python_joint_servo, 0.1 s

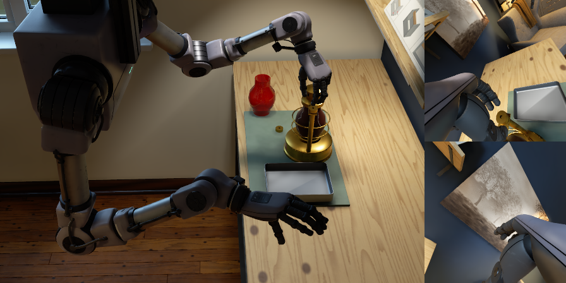R joints -11 2 130 156 42 -163, 505 -221 301, 65 -26 -72, 71 -12 69, 96, tips 15 -12 123, 26 105 124, 5 106 125, -16 106 122, -40 102 103. L joints 24 32 95 61 -92 -42, 541 367 264, 0 -1 -100, -60 80 -1, 37, tips 15 -21 124, 23 -72 126, 5 -72 125, -11 -40 66, -27 -38 59. Torso joints 571. Base. Camera 430 -1086 1230, -10 78 -62, 99 11 -2
right.servo_j([-0.193, 0.036, 2.276, 2.716, 0.735, -2.839])
right.gripper.move(0.096)
right.move_thumb(0.015, -0.012, 0.123)
right.move_index(0.026, 0.105, 0.124)
right.move_middle(0.005, 0.106, 0.125)
right.move_ring(-0.016, 0.106, 0.122)
right.move_little(-0.040, 0.102, 0.103)
left.servo_j([0.425, 0.553, 1.652, 1.063, -1.609, -0.738])
left.gripper.move(0.037)
left.move_thumb(0.015, -0.021, 0.124)
left.move_index(0.023, -0.072, 0.126)
left.move_middle(0.005, -0.072, 0.125)
left.move_ring(-0.011, -0.040, 0.066)
left.move_little(-0.027, -0.038, 0.059)
torso.move(0.571)
base.move(0.000, 0.000, 0.000)

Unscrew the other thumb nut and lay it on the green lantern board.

right.servo_j([-0.194, 0.039, 2.277, 2.720, 0.736, -2.838])
left.servo_j([0.474, 0.511, 1.592, 1.036, -1.644, -0.814])
left.gripper.move(0.036)
left.move_ring(-0.012, -0.041, 0.065)
